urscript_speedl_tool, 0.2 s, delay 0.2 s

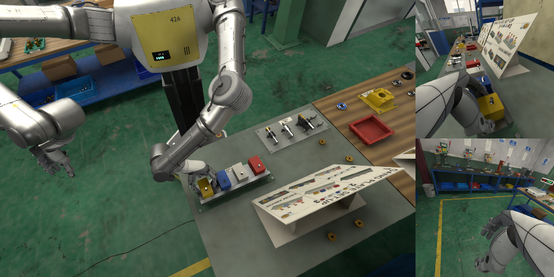R -501 543 257, -6 93 -37, -95 7 32, 51, tips 13 17 134, 26 84 135, 7 84 136, -11 43 71. L -80 803 287, 18 89 -42, -92 -1 -40, 52, tips 13 -16 134, 26 -85 135, 7 -85 135, -11 -44 69. Base. Camera 880, -7 84 54, 100 9 0

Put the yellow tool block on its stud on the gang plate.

speedl(in_tool([0.000, 0.000, 0.000, 0.00, 0.00, 0.00]), a=5) # right
rq_move(131) # right
set_thumb([0.000, 0.000, 0.000]) # right
set_index([0.000, 0.000, 0.000]) # right
set_middle([0.000, 0.000, 0.000]) # right
set_ring([0.000, 0.000, 0.000]) # right
speedl(in_tool([0.010, 0.001, -0.012, 0.00, 0.00, 0.00]), a=5) # left
rq_move(128) # left
set_thumb([0.000, 0.000, 0.000]) # left
set_index([0.000, 0.000, 0.000]) # left
set_middle([0.000, 0.000, 0.000]) # left
set_ring([0.000, 0.000, 0.000]) # left
set_base([0.000, 0.000, 0.00])
